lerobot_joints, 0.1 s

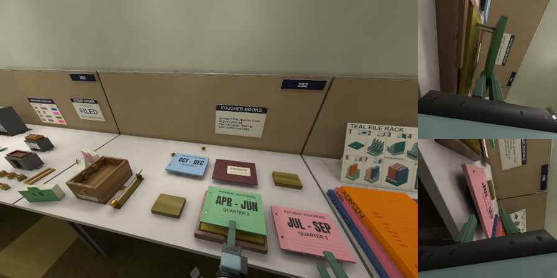R joints 65 67 -99 135 -51 -77 20, 419 -269 837, 98 3 -20, 20 0 98, 50. L joints 41 11 -71 110 -68 -76 -14, 450 -5 861, 100 0 -1, 1 0 100, 9. Torso joints 406. Base. Head 12 31. Camera 202 19 1335, 84 18 -52, 21 -98 0
{"right_j1.pos": 65.3, "right_j2.pos": 67.0, "right_j3.pos": -99.5, "right_j4.pos": 135.0, "right_j5.pos": -50.5, "right_j6.pos": -76.7, "right_j7.pos": 19.5, "right_grip.pos": 45, "left_j1.pos": 41.1, "left_j2.pos": 11.2, "left_j3.pos": -71.4, "left_j4.pos": 110.0, "left_j5.pos": -68.4, "left_j6.pos": -75.5, "left_j7.pos": -14.3, "left_grip.pos": 8, "t1.pos": 406.3, "forward.pos": 0.0, "left.pos": 0.0, "turn_left.pos": 0.0, "pan.pos": 12.0, "tilt.pos": 31.0}

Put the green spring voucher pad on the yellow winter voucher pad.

{"right_j1.pos": 65.3, "right_j2.pos": 67.0, "right_j3.pos": -99.5, "right_j4.pos": 135.0, "right_j5.pos": -50.5, "right_j6.pos": -76.7, "right_j7.pos": 19.5, "right_grip.pos": 45, "left_j1.pos": 40.7, "left_j2.pos": 11.3, "left_j3.pos": -71.7, "left_j4.pos": 108.5, "left_j5.pos": -69.3, "left_j6.pos": -75.0, "left_j7.pos": -12.5, "left_grip.pos": 0, "t1.pos": 406.3, "forward.pos": 0.0, "left.pos": 0.0, "turn_left.pos": 0.0, "pan.pos": 12.1, "tilt.pos": 30.9}
